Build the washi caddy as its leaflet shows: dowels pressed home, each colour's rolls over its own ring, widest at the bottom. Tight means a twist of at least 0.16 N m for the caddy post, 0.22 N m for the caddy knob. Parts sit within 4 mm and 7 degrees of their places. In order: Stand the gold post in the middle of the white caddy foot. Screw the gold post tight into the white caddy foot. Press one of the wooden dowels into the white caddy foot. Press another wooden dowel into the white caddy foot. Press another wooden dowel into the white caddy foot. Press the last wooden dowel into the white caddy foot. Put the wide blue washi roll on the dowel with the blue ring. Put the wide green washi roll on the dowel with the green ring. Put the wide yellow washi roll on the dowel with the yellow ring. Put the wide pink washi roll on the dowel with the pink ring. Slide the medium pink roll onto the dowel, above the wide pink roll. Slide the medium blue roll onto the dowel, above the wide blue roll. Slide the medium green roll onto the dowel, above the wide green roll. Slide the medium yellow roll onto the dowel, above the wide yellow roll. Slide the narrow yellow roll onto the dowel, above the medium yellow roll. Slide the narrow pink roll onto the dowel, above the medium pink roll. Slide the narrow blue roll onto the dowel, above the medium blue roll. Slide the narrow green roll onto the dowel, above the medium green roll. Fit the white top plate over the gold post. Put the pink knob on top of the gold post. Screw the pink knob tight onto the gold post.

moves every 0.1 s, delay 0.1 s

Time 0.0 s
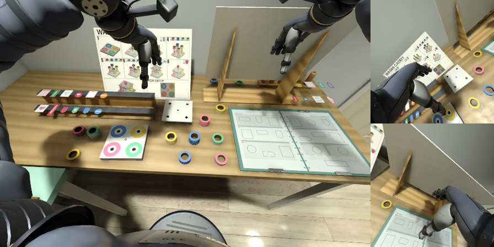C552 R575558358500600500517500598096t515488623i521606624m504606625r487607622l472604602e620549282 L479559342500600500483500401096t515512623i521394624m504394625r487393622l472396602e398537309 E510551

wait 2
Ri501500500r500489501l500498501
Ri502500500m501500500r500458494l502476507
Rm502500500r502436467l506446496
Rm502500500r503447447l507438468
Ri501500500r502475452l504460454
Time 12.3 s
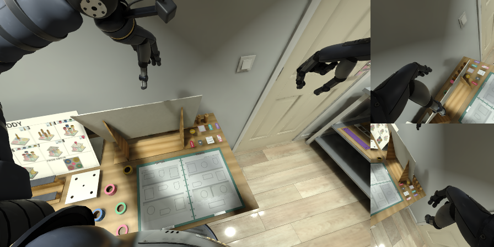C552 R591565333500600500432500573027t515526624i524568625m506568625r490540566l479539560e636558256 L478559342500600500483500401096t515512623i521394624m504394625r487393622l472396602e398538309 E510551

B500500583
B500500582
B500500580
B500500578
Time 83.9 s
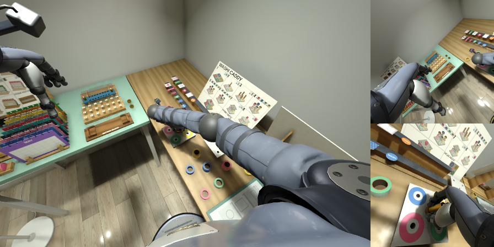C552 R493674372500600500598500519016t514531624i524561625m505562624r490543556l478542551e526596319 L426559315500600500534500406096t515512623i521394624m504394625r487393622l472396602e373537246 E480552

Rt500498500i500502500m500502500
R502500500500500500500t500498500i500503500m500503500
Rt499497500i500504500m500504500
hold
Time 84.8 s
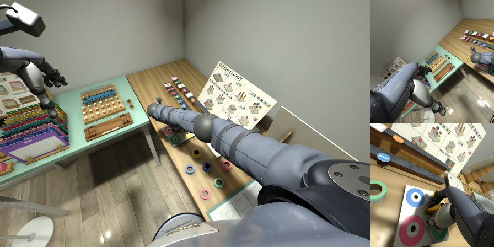C552 R493674372501600500599499514027t514525624i524566625m505567624r490543556l478542551e521594318 L426559315500600500534500406096t515512623i521394624m504394625r487393622l472396602e373538246 E480552

R499499501500477500500i500503500m501502501l501498506
R500500500499469500500r500499506l501498505e542505513
R500500500499464501500m501502501l500500502
R500499500500456501500r500500503l500500502
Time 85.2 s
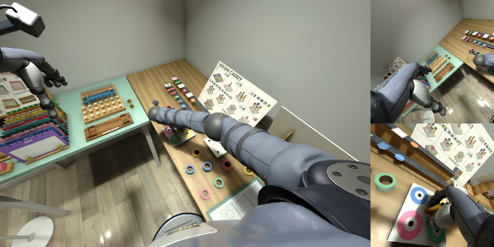C552 R493673373501600500591499542029t514525624i524569625m506568625r490541560l479539556e532596321 L426559315500600500534500406096t515512623i521394624m504394625r487393622l472396602e373538246 E480552

R500500499500450500500r500500502l500500502e551492512
R500500499500447500500r500500502
R500500499499447501500l500500502
R499500500499448501500r500500502e543482507
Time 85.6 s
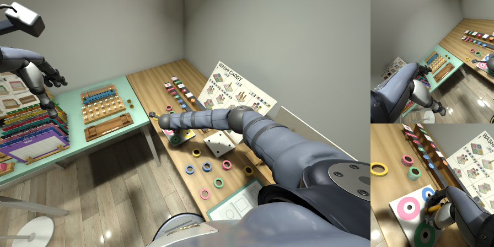C552 R493674372501600500531500595030t514525624i524569625m507569625r490541565l478539558e558592327 L426559315500600500534500406096t515512623i521394624m504394625r487393622l472396602e373538246 E480552

R499499501500447501500r500499501
R499499500500447501500e530478506
R500499500500452501500t501501500m500499499l501500500
R500499501500461501500t501507499i499498500m500496499r500500499l501500499
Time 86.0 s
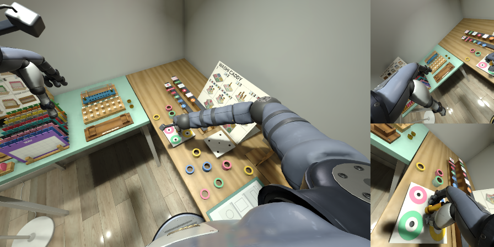C552 R492674372501600500462501592030t514525624i524569625m507569625r490540566l478539559e569585329 L426559315500600500534500406096t515512623i521394624m504394625r487393622l472396602e373538246 E480552

R499499501499468501500t501501500i499500500m500499500r500501500l501500500e495474510
R498499501499471501500r500500501
R499498503500481501500t500502501i500497501r500500501
R500498503t500502500
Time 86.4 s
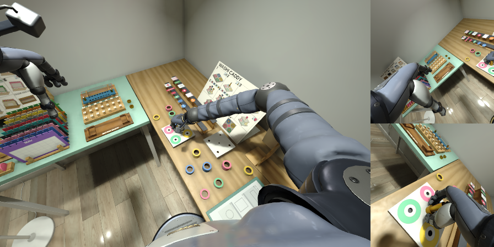C552 R492674371501600499420501560026t515527624i523569625m507568625r490540566l479539559e568574333 L426559315500600500534500406096t515512623i521394624m504394625r487393622l472396602e373538246 E480552

Rt500503500i501496500
Rt500499500i500494500
Ri500494500
Ri500494500
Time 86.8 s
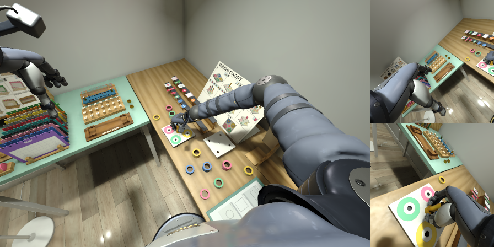C552 R492674372500600500417500555023t515529624i524564626m507568625r490540566l479539559e566571334 L426559315500600500534500406096t515512623i521394624m504394625r487393622l472396602e373538246 E480552

Rt500504499i500498498m500498499r500500499
Rt501509498i499496498m500496499r500500497l500500498
hold
Rr500500497l501500497
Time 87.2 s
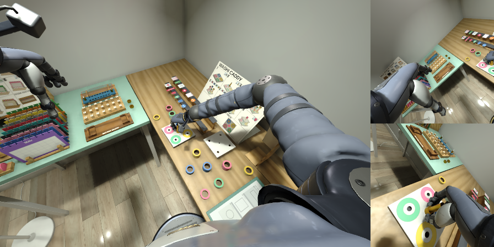C552 R492674372500600500417501556020t515529624i524562625m507566625r490540565l479539559e566571334 L426560315500600500534500406096t515512623i521394624m504394625r487393622l472396602e373538246 E480552

Ri499495499m500498500r500500497
Rt500508498i499494498m499497499r500500497l501500498
Rt500510498i499493498m499496499r500500497l500500498
Rt501513497i499492498r500500497l500500498
Ri499493498l500500498
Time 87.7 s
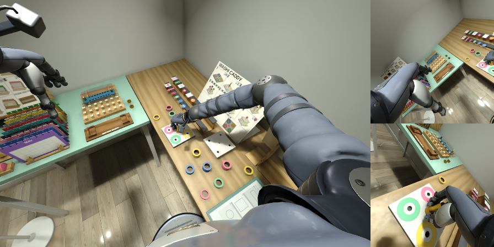C552 R492674372500600500417501556017t515530624i524561625m506564624r490540561l479539555e566572334 L426560315500600500534500406096t515512623i521394624m504394625r487393622l472396602e373538246 E480552

Rt501513496i499492497m500496498r500501497l500501498
Ri498492497l500501498
Rl500501498
R500500500500501500500t501515496i498491498m500495499r499501499
R499500499500510500500t501517495i498490497m500494498l500501499e510514495
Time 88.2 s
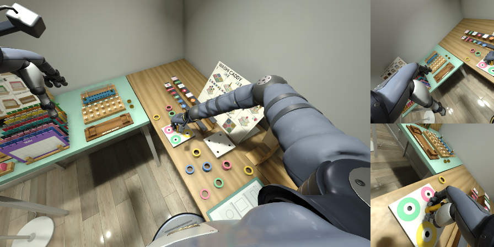C552 R492674372500600500417501556017t515531624i524561625m506563624r491541557l479541552e566572334 L426559315500600500534500406096t515512623i521394624m504394625r487393622l472396602e373538246 E480552

R500500500500522500500m500495498r499501499
R500500501500529500500t502514496i499492498r500501499l500501499
R501500501501534500500t504516495i499492497r500502499
R501500501501543500500t503513496i499493498m500496499e491524492
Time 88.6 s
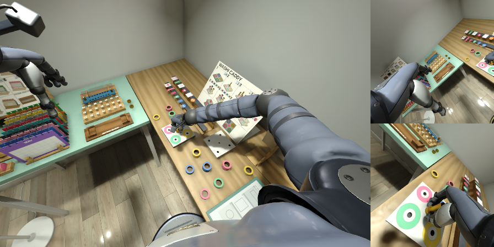C552 R492673372500600499440501580016t513531624i524561626m506563624r490542556l478542551e571581331 L426559315500600500534500406096t515512623i521394624m504394625r487393622l472396602e373538246 E480552

R500500501500550500500
R500500502500553500500t502514496i498492497
R501500501500553499500t503516495i498491497m500495498e460518495
R501500501500553499500t503519494m500495498
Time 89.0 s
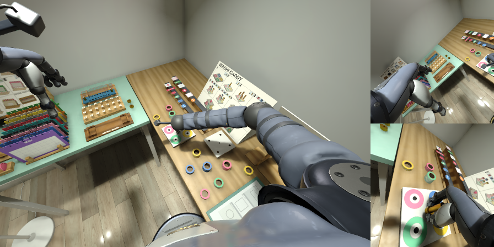C552 R492673372499600499511501599016t514530624i524560625m506562624r490543556l478542551e564591327 L426559315500600500534500406096t515512623i521394624m504394625r487393622l472396602e373538246 E480552

R501500501500553499500t504520494i498490497m500494498
R501500500500553499500e447507491
R501500501500550499500
R501500501500542499500
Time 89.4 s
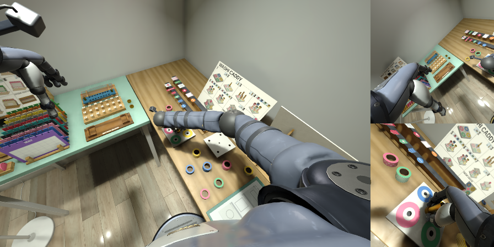C552 R492673373499600500584501555015t514531624i525560625m506562624r490543556l478542551e538597322 L426559315500600500534500406096t515512623i521394624m504394625r487393622l472396602e373538246 E480552

R501500500500535499500
R501500500500530499500t503515495i498493497m500496498
R501500500500518500500t501505499i499498499m500499499
Rt500499500i500501500m500501500
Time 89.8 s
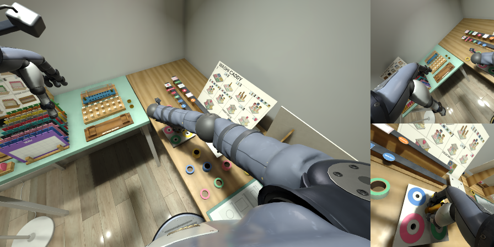C552 R492673372500600500599500516016t514531624i525560625m506562624r490543556l478542551e523595318 L426559315500600500534500406096t515512623i521394624m504394625r487393622l472396602e373538246 E480552

Rt500498500i500502500m500502500
Rt500497500i500503500m500503500
Rt500496500i500504500m500504500
Rt501495500i500507500m500504501r500498504l500498504
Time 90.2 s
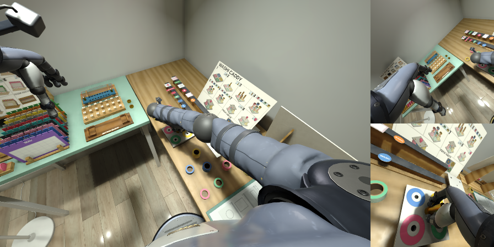C552 R492673372500600500599500514022t514527624i525563625m506565624r490543556l478542551e521594318 L426559315500600500534500406096t515512623i521394624m504394625r487393622l472396602e373538246 E480552

Ri499506500m500503501r500499503l500499503
R500500500t501499500i499504500r500498507l501498506
Rm500501500r500500504
Rr500500504l500500503
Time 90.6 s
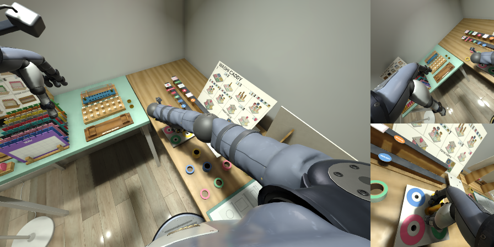C552 R493673372500600500599500515031t515523624i524569625m506568625r490541561l478540555e521594318 L426559315500600500534500406096t515512623i521394624m504394625r487393622l472396602e373538246 E480552

Rr500500502l500500502
R500500500500498500500r500500502l500500502
R500500500500487500500e520503508
R500500500500475500500r500500502
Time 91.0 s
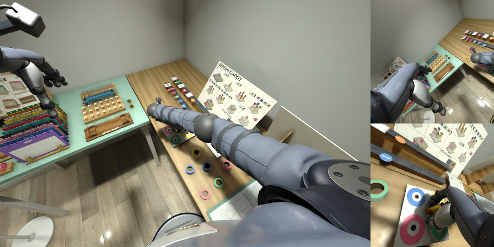C552 R493673372500600500598500518030t515524624i524569625m506569625r490541564l478539558e522594318 L426559315500600500534500406096t515512623i521394624m504394625r487393622l472396602e373538246 E480552

R501500500500469500500r500499501l501500501
R501500500500462500500r500499501
R500500500500453500500e550496513
R500500499499448500500
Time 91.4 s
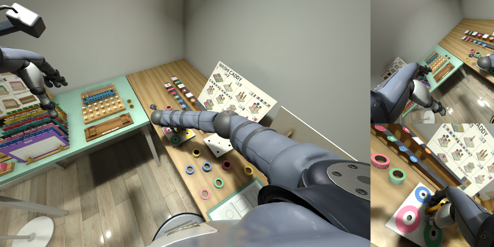C552 R492674373500600500575500566030t515524624i524569625m506569625r490540566l479539559e538597323 L426559315500600500534500406096t515512623i521394624m504394625r487393622l472396602e373538246 E480552

R500500499499447500500
R500500500500447501500e545484509
R499499500500448501500
R499499500499448501500
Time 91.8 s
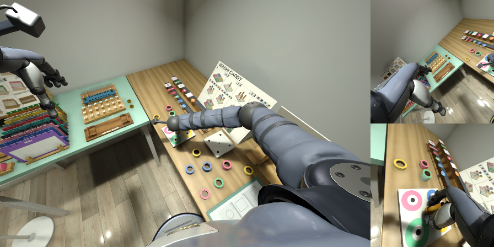C552 R493674372501600500505500600030t515524624i524569625m506569625r490540566l479539560e559591327 L426559315500600500534500406096t515512623i521394624m504394625r487393622l472396602e373538246 E480552

R499499500499447501500t500502500i500498500m500499500e527477506
R500499501500454501500t501505500
R500499502500464502500t500501500i500499500m501500500
R499499501499470501500m501500500e493473511
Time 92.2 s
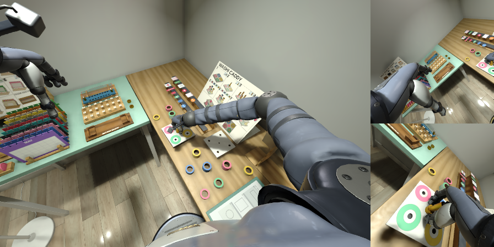C552 R492674372501600500438501578026t515527624i524568625m506568625r490540566l479539560e571582330 L426559315500600500534500406096t515512623i521394624m504394625r487393622l472396602e373538246 E480552

R499498501500474501500t500499500
R499497503500485501500
R500498503500495501500
hold
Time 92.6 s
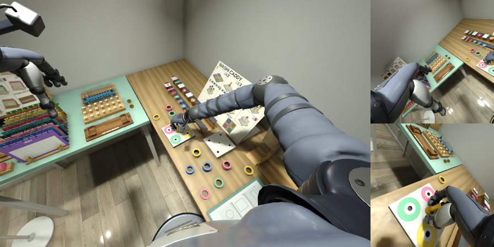C552 R493673372500600500417500556027t515526624i524568625m507568625r490540566l479539560e567572334 L426559315500600500534500406096t515512623i521394624m504394625r487393622l472396602e373537246 E480552

Rt500504500i500495500m499496500
Rt500505500
Rt500505500i500495500m500496500
Rt500505500i500499500m500496500
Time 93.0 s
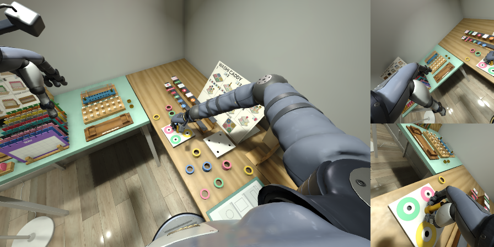C552 R492673372500600500417500555021t515529625i524565626m506565625r490540566l479539560e566571334 L426559315500600500534500406096t515512623i521394624m504394625r487393622l472396602e373537246 E480552

Rt500499500m500496501
Rm500495500
Rt501508498i499495499m500498499
Rt501516496i499492498m500496497r500500497l500500497
R500501499500502499500t501512497i499494498m500497497
R499501498500512499500t501512497i499494498m500496498r500500497e512518493
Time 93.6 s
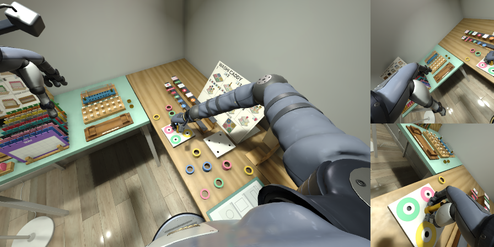C552 R492673372500600500417500555018t515530625i524563626m506562625r490540565l479539559e566571334 L426559315500600500534500406096t515512623i521394624m504394625r487393622l472396602e373537246 E480552

R499501499500524500500t502513496i499493498m500495498r500500497l501500498
R500500500500531500500t503515495i499493498m500493497l501501498
R500500501501537500500t505517495i499492498m499492497r500500497l501501498e501527489
R500500501501543500500t505518494i498490497m499491497r500500497l500500498
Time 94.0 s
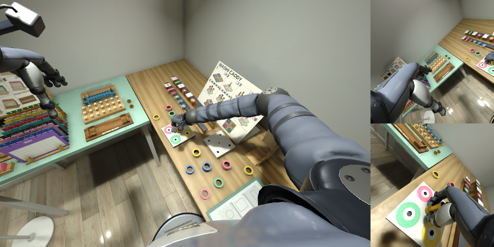C552 R492674372501600499443501582016t514531624i524563625m507563625r490540561l479540555e570584329 L426559315500600500534500406096t515512623i521394624m504394625r487393622l472396602e373537246 E480552

R500500501501546500500t504519494l500500498e480520494
R500500501501543500500t502515496i498492498m500494498
R500500501501527500500t500505499i500498499m500499499r500500501l500501500
Rt500499500i500501500m500501500l500500501
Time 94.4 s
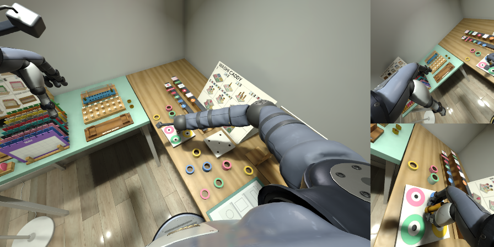C552 R493674372500600500496500600016t514531624i524562625m506561625r490540559l479540553e564591327 L426559315500600500534500406096t515512623i521394624m504394625r487393622l472396602e373538246 E480552

Rt500498500i500503500m500503500
Rt501497500i500504500m500504500
Rt500497500i500505500m500505500
Rt501496500i500504500m500504500r500500502l501499502
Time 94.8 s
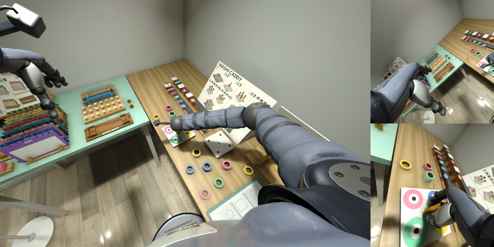C552 R492674372500600500505500600022t514528625i524565625m506564625r490540560l479540554e562592327 L426559315500600500534500406096t515512623i521394624m504394625r487393622l472396602e373538246 E480552

Rl501498503
Rm501502501
Rr500500502l500500502
Rr500500502l500500502
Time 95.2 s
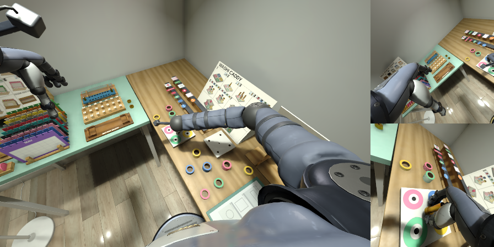C552 R493674372500600500505500600030t515524625i524569625m506569625r490540562l479538557e563592327 L426559315500600500534500406096t515512623i521394624m504394625r487393622l472396602e373538246 E480552

hold
R500500500499497500500r500500502
R499500500499483500500l500501501
R500499500500467500500r500500502e520485505
R501499500500460500500
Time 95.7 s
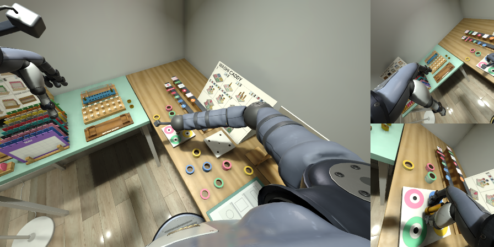C552 R492674372500600499487501599030t515524625i524569625m507569626r491540565l479539559e567589328 L426560315500600500534500406096t515512623i521394624m504394625r487393622l472396602e373538246 E480552

R501499500500459500500t500502500i499499500m500498500
R500500499500458501500m500499500e509476508
R500500499499461501500i500499500
R500498502500476501500
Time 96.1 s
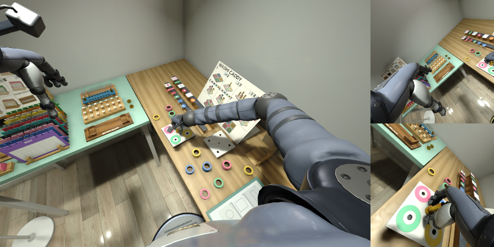C552 R492674372501600500432501573027t515526625i523568625m507568626r491540566l479539559e570578332 L426559315500600500534500406096t515512623i521394624m504394625r487393622l472396602e373538246 E480552

hold
hold
R501500500500500500500t500505500i500496500m500495500
Ri500495500m500494500
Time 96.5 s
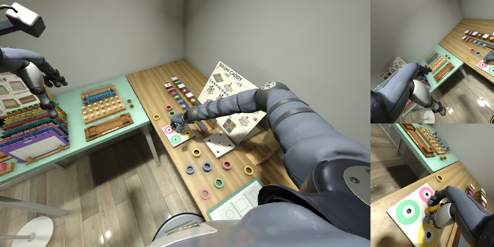C552 R492673372500600500422500563027t515526625i524568625m507568626r491540566l479539559e569576332 L426559315500600500534500406096t515512623i521394624m504394625r487393622l472396602e373538246 E480552

Rt500505500i500495500m500494500
Rt500500499i500495500m500494500
Ri500495500m500499499
Ri500494500
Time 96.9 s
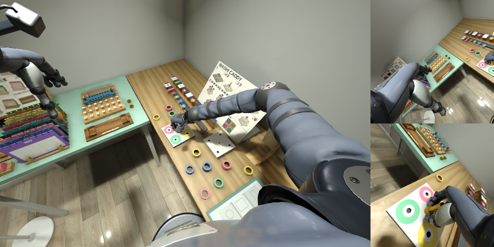C552 R492673372500600500422500563019t515528625i524562626m507562626r491540566l479539559e569576333 L426559315500600500534500406096t515512623i521394624m504394625r487393622l472396602e373538246 E480552

Rt501507499i499498499m499496498
Rt501514497i499496498m499493498r500501498l500500498
Rt501514497r500500497
Rt501515496i499494498m500493498l501500497
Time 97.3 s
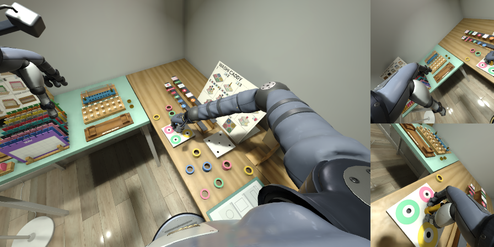C552 R492673372500600500422500563017t515529624i524561625m506561625r491540564l479539558e569576333 L426559315500600500534500406096t515512623i521394624m504394625r487393622l472396602e373538246 E480552

Rt501515496m500492497r500500497
Rr500500497l501501498
Rm500493497l500500498
R500500499500503500500t501516496i498493498r499500497l500500498
R500500499499517499500t501517495m500492497l500500498
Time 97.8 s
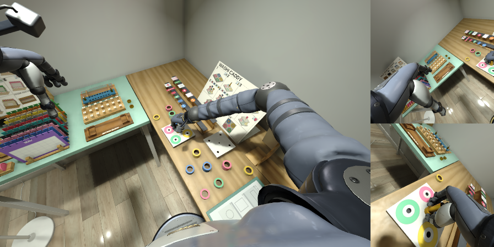C552 R492673372500600500422500563016t515529624i524561625m506561626r491540561l479540555e570577332 L426559315500600500534500406096t515512623i521394624m504394625r487393622l472396602e373538246 E480552

R500500500500533500500i498492497r500500497l500501498
R500500500501542500500t503519494i498491497m500490496r500501497l500501498e497529489
R500500500501545500500t503521493i498490496m499489495l500501498
R500500501500543500500t504523492i498489496m499488495
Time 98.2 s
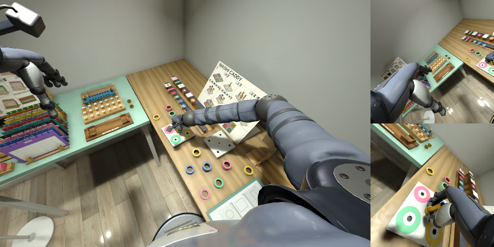C552 R492673372500600499454501589016t514530624i524561625m506561626r490540558l479541553e571586328 L426559315500600500534500406096t515512623i521394624m504394625r487393622l472396602e373538246 E480552

R500500501500538500500r500501499l500501499e476514497
R500500500501536499500r500502499
R500499500501535499500
R500500501500535500500e469509496
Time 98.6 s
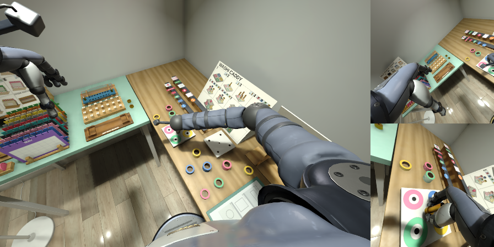C552 R492673372500600500512500599015t514530624i524560625m506561626r490542556l478542551e561593327 L426559315500600500534500406096t515512623i521394624m504394625r487393622l472396602e373537246 E480552

R500500501500535500500
R500499501500535499500
R500499501500535499500
R500500501500535500500
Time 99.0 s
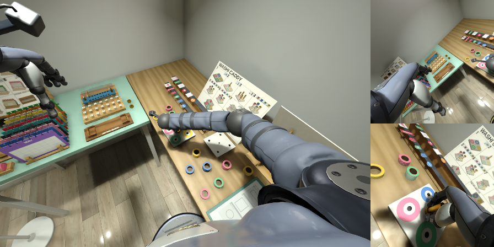C552 R492673373500600500560500580015t514530624i524560625m506560626r490543556l478542551e548597324 L426559315500600500534500406096t515512623i521394624m504394625r487393622l472396602e373537246 E480552

R501500501500534500500
R501499500500523499500
hold
Rt508523492
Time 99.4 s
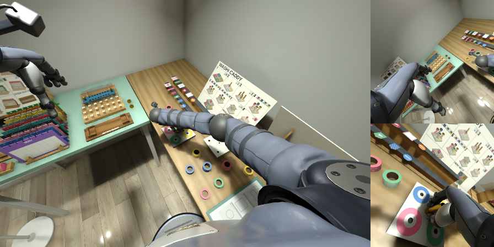C552 R493673373501600499589500545015t511530624i524559625m506561626r490543556l478542551e534598320 L426559315500600500534500406096t515512623i521394624m504394625r487393622l472396602e374537246 E480552

hold
Rt508520493i498492497m500489495
Rt503509498i499497499m500496498
Rt500499500i500501500m500501500
Rt500498500i500502500m500502500
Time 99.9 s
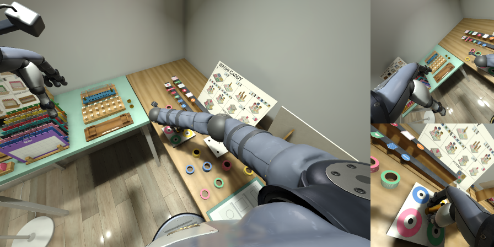C552 R493673373501600500589500545016t511530624i524560625m506561626r490543556l478542551e533598320 L426559315500600500534500406096t515512623i521394624m504394625r487393622l472396602e373537246 E480552

Rt500497500i500503500m500503500
R500500499t500497500i500504500m500504500
Rt502495500i500507500m500507500r500500503l501498502
Rt503496500r500499504l500499503
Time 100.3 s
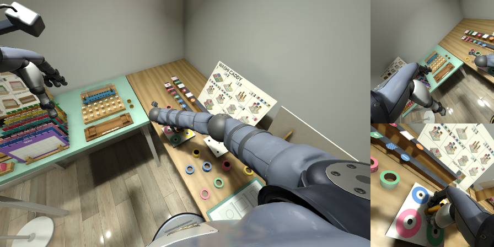C552 R493673373501600500590500545024t510526624i524563625m506565626r490543556l478542551e533598320 L426559315500600500534500406096t515512623i521394624m504394625r487393622l472396602e373537246 E480552

Rt504499500r500498507l501498506
Ri499502500
R500500500m500500499r499500504l500499502
Rr500500502l500500502
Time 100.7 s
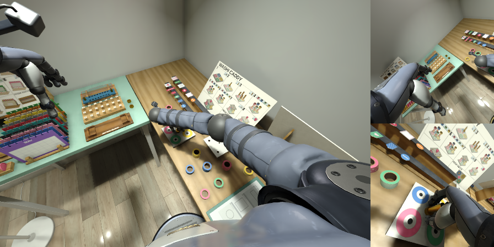C552 R493673372501600500590500545031t514524624i524569625m506570626r490541563l479539557e533598320 L426559315500600500534500406096t515512623i521394624m504394625r487393622l472396602e373537246 E480552

R500500500500499501500r500500502
R500499500500485501500e518498507
R501499500500467500500r500500502l500500501
R502500499500458500500l500500501
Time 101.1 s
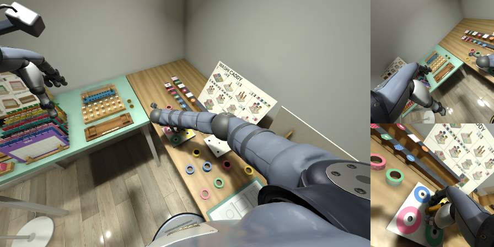C552 R493673373500600500581500559030t514524624i523569625m506570625r490541565l479539558e537598321 L426559315500600500534500406096t515512623i521394624m504394625r487393622l472396602e374538246 E480552

R501500498500456500500e545493509
R500500499500455500500
R499500500500455501500t501502500i500499500m500498500
R499500500499455501500t501505500r500500499e537484506
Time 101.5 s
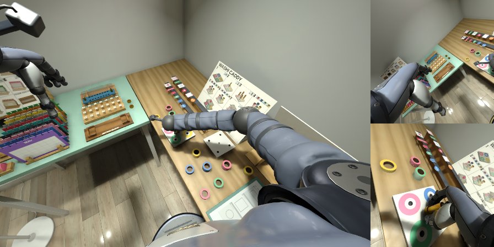C552 R492673372501600500527500596030t514524624i523569625m506570625r490541566l478539559e555595325 L426559315500600500534500406096t515512623i521394624m504394625r487393622l472396602e373538246 E480552

R500499500500457501500t500501500m500499500r500499500
R501499501500471501500t500504500i500496500m500496500
Rt500504500m500496500
R499499501500498501500t500504500i500496500m500496500
